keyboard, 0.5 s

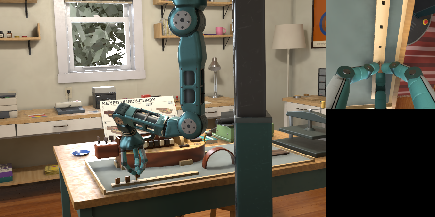R -115 446 1402, 13 99 -9, -9 -8 -99, 5, tips 0 -12 151, 9 5 151, -9 5 151. Base. Camera 503, 0 14 99, 100 3 0

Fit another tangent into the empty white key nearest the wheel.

> d1 r74 w3 i6 j9 x5 thumb 0 1 -1 middle 1 -1 1
